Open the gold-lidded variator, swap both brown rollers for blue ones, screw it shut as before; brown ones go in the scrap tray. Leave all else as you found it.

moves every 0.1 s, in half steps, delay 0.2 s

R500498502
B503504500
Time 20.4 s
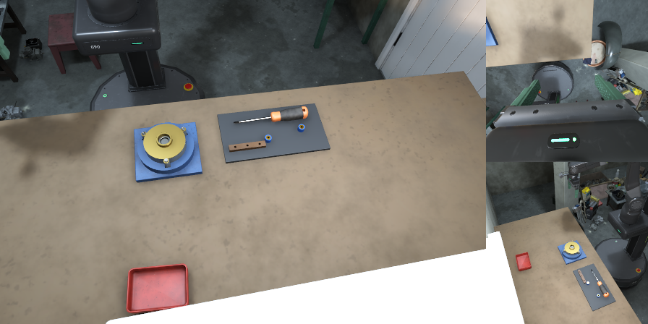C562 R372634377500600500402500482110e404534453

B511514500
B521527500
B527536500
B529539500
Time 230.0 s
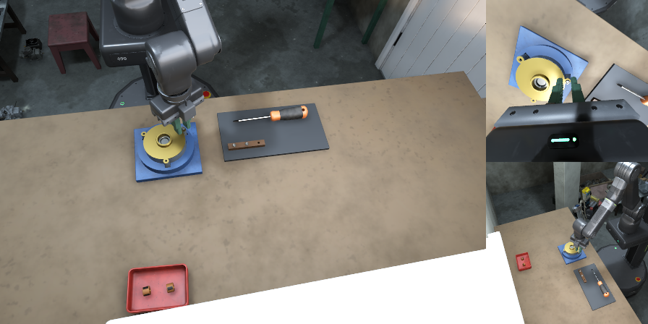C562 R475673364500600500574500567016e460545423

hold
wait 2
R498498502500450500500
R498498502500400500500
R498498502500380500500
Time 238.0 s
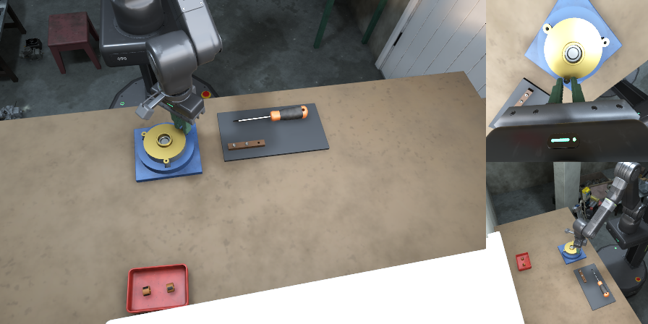C562 R476673364500600500411500545016e460545423

R498498502500378500500
R498498502500380500500
R498498502500380500500
R498498500498380500500
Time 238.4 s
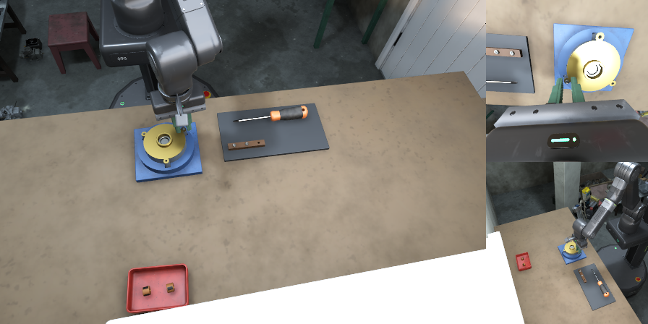C562 R476673364500600500409500458016e460545423

R498500500498380500500
R498500502500378500500
R500498502500378500500
R500498502500380500500
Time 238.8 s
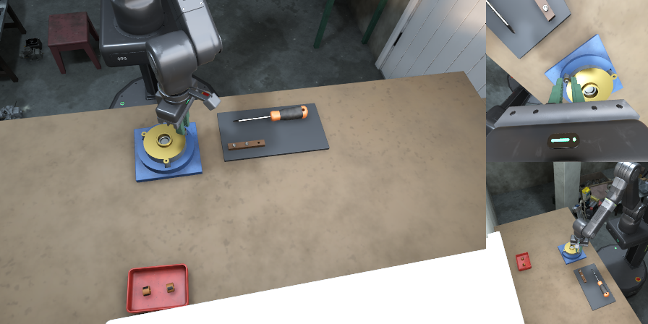C562 R476673364500600500487500401016e460545423

R498498502500380500500
R498498502500380500500
R498498500500380500500
R498498500500378500500
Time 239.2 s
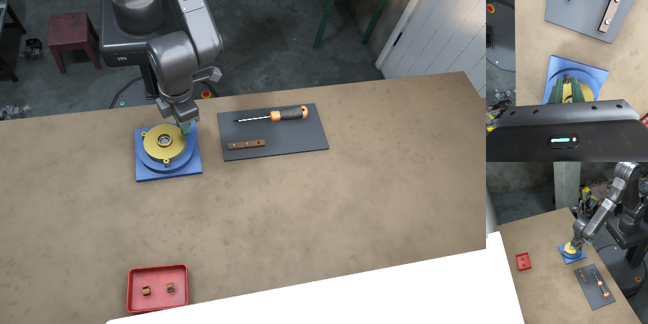C562 R476673364500600500561500421016e460545423

R498500502500378500500
R498500502500388498485
R500498502500430498500
R498498500500474500500
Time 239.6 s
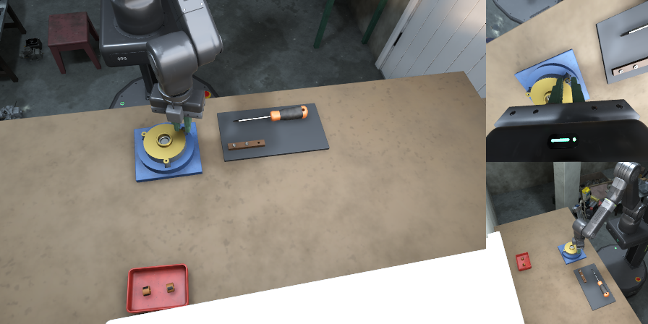C562 R476673364500600500600500499016e460545423

hold
R498498502498508500500
R498498502498550500500
R498498502500596500500
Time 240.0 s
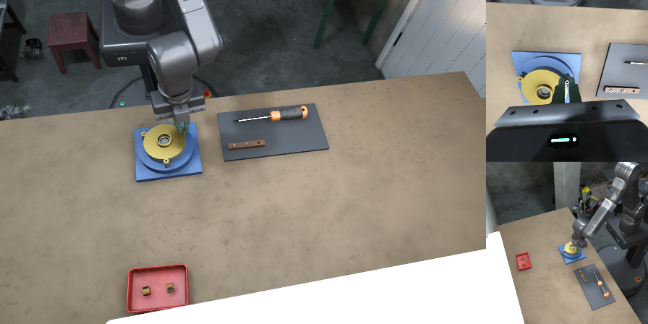C562 R476673364500600500596500530008e460545423

R500498500500618500500
R500498500500620500500
R498498502500620500500
R498498502500620500500
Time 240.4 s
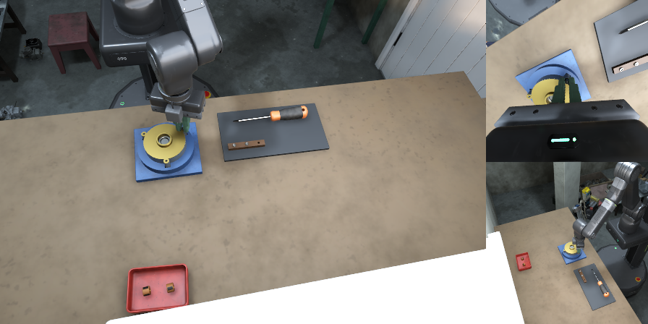C562 R476673364500600500596500472008e460545423

R498498502500620500500
R498498502500622500500
R498498502500622500500
R498498502500620500500
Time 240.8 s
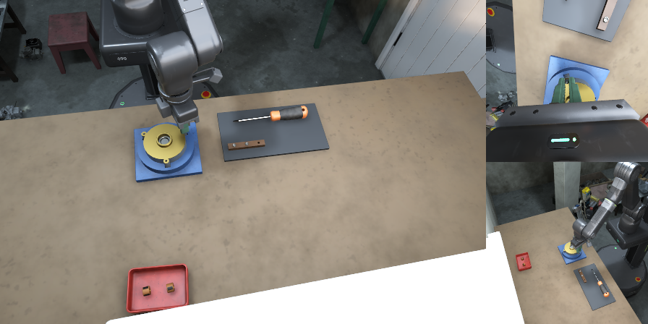C562 R476673364500600500539500408008e460545423

R498498502500620500500
R498498500500620500500
R498498500500620500500
R498498500500622500500
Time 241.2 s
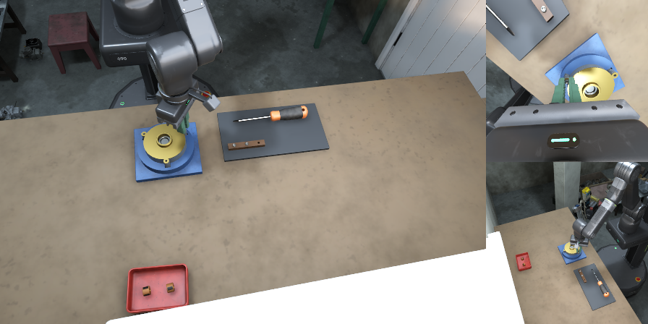C562 R476673364500600500452500412008e460545423

R498498502498622500500
R498498502498620500500
R498498502500620500500
R500498500500620500500
